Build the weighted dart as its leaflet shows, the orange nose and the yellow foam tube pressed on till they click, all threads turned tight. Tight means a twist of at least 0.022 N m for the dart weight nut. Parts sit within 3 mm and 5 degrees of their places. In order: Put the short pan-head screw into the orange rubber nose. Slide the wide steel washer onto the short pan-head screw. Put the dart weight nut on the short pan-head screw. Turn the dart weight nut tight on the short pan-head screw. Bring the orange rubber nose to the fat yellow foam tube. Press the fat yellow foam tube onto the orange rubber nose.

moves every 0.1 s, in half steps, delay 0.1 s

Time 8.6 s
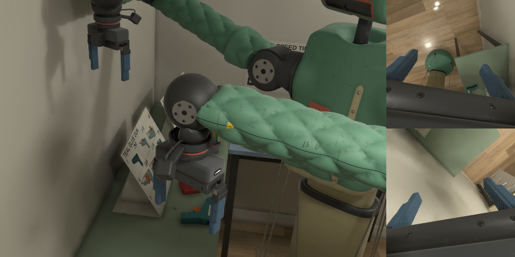C527 R448605527500600500578500437110e470566651 L501621399500600500422500563110e624584373

hold
R505498503 L503496502
R506502501501502498500
R509512501502506497500
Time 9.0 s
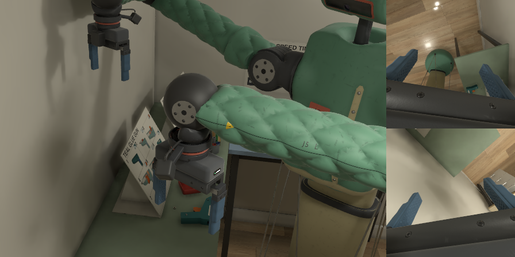C527 R448605527500600500578500437110e470567651 L501621399500600500422500563110e624584373

R514522499502508492500e497480485 L505498499
R518534501504512486500e500474484
R523542504504518484500e498476483
R528554507506522481500e498476480
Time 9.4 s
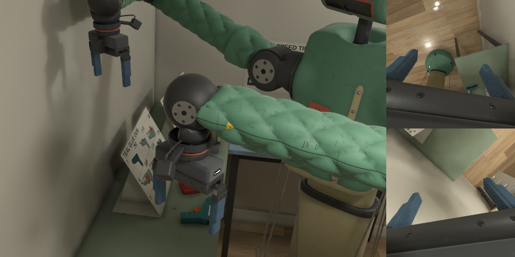C527 R450611527507600502574496433110e470565650 L501621399500600500422500563110e624584373

R532562509508528477500e498474480
R535570511510534474500e497472477
R540572514512538470500e496470475
R546576520516544468500e496470475
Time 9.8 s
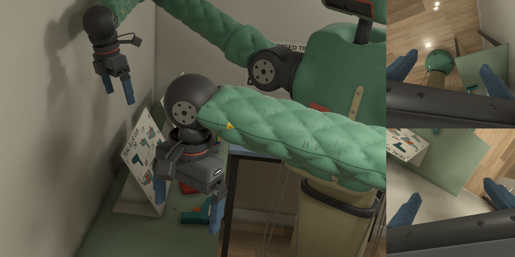C527 R455625528524597505557490418110e471561649 L501621399500600500422500563110e624584373

R550580526519550467500e496472475
R551580532523556467500e495474472
R552580534529562466500e494476471
R552578539532566465500e492480470
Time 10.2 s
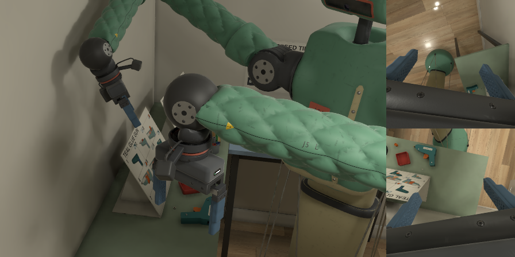C527 R465643533549587505521493402110e473554647 L501621399500600500422500563110e624584373

R549574544536570465500e493480473
R546572549541576466500e493482473
R544570553547580467500e493482475
R538566559550582469500e495482476
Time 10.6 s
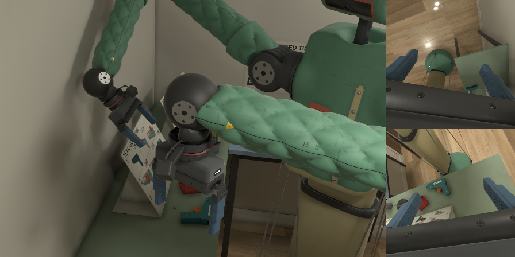C527 R475660542570571494470521407110e474547643 L501621399500600500422500563110e624584373

R530564564555584469500e495482476
R525562570556586470500e498482476
R521560576558588471500
R516556585560586472500
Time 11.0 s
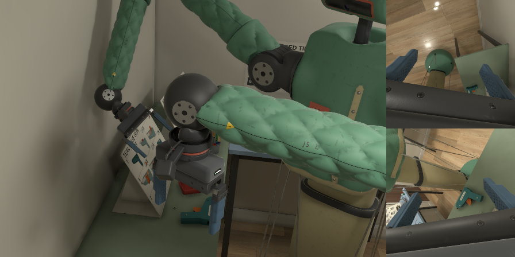C527 R481675556575560472434562457110e476540639 L501621399500600500422500563110e624584373

R511552594562586473500
R509548600562586476500
R510542612563586479500
R511536617560584479500
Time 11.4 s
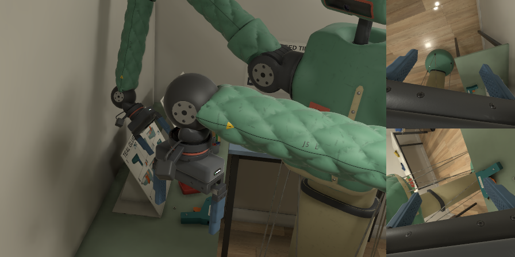C527 R483687575563563454446578533110e479534635 L501621399500600500422500563110e624584373

R511528622558582483500
R511520622555576485500e506478478
R515512626552574486500e506480478
R518504621548570488500e503480474
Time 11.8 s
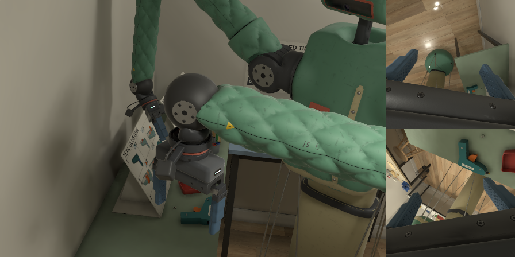C527 R484694602542577451496555583110e482527631 L501621399500600500422500563110e624584373

R522498619547566490500e502480473
R525492609542560492500
R527488601536554493500
R525486588533548496500
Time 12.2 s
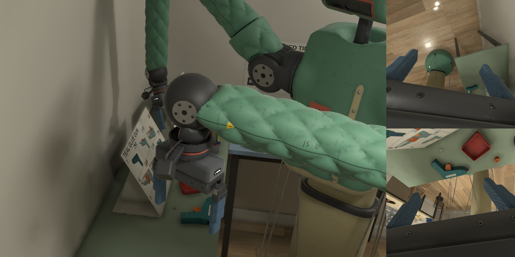C527 R488694628526589463544523587110e485522627 L501621399500600500422500563110e624584373

R523484580530542496500
R522484566524534498500
R519484550517526498500
R518486538514518499500
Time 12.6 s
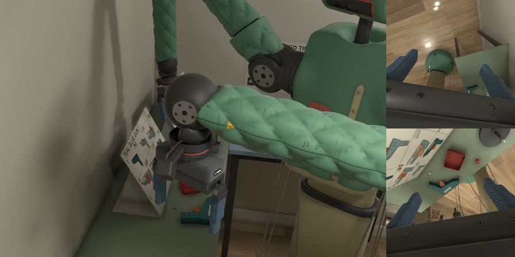C527 R493692645518595475571505571110e486519624 L501621399500600500422500563110e624584373

R512492523509510501500
R507496508
R503496502500502500500
hold
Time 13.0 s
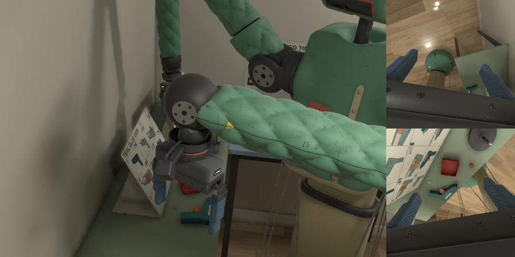C527 R495690650516597480577500564110e487517624 L501621399500600500422500563110e624584373

hold
hold
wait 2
R506496501
hold
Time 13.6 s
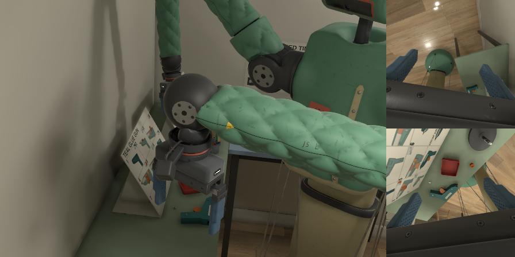C527 R495690650516597480577500563110e487517623 L501621399500600500422500563110e624584373

R504496500
R504496500
hold
R501498505500500500460
R488500525502500501460
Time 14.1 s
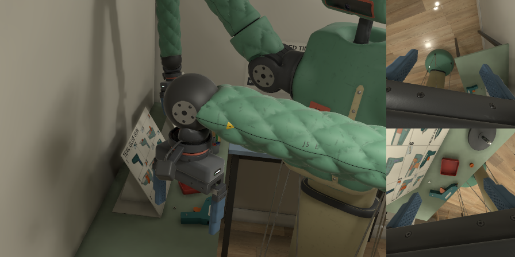C527 R495690651516597480577500563110e487517623 L501621399500600500422500563110e624584373

R472502549503500502460
R455502574504502505460
R445504591506502506462
R442506598506502506500
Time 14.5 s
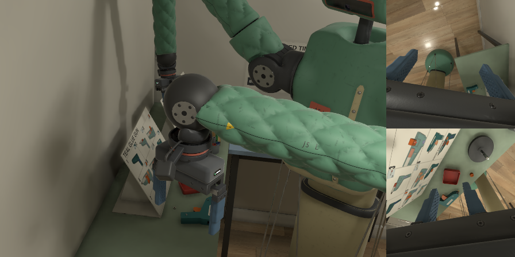C527 R487691663514597482578500563032e485520625 L501621399500600500422500563110e624584373

R437508602508502507500
R435514601507504508500
R436520595505504512500e479552536
R441532583502506513500e485556547
